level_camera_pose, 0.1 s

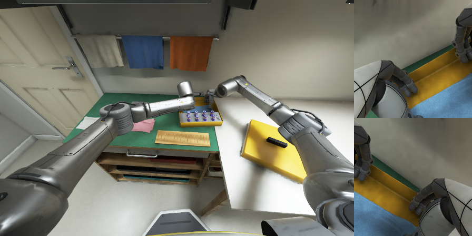R 214 528 653, -11 99 4, -6 -4 100, 46, tips 13 19 134, 25 82 135, 6 82 135, -11 82 131. L 68 527 642, 10 99 5, 9 4 -99, 45, tips 14 -20 134, 25 -82 135, 6 -82 136, -12 -82 131. Base. Head -4 45. Camera 564, 0 72 70, 100 0 0
R553632413489599504494496600046t500500500i500500500m500500500r500500500 L517632411510599505509504401045t500500500i500500500m500500500r500500500 B500500500 E500500

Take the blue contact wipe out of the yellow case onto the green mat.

R553634413489599504494495600046t500500499 L517634410510599505509504401045m500501499
